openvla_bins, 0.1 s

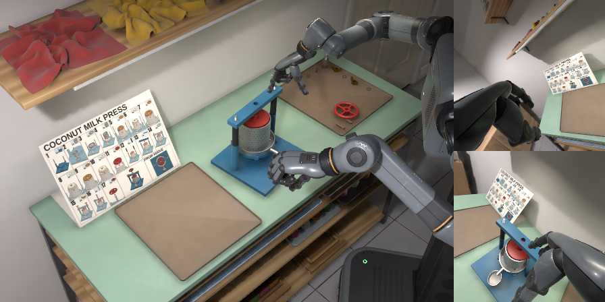R 198 -201 1828, 8 87 48, -90 -15 42, 71, tips 16 -13 121, 29 105 124, 6 44 75, -13 40 67. L 135 74 1353, -33 62 71, 92 38 9, 24, tips 17 -18 124, 26 -74 125, 6 -44 75, -13 -40 66. Base. Camera 2236, 0 -71 -70

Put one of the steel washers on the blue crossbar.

133 112 138 126 125 130 188 128 128 128 128 128 128 128 128 128 128 128 128 128 128 128 128 128 128 65 128 128 128 128 128 128 128 128 128 128 128 128 128 128 128
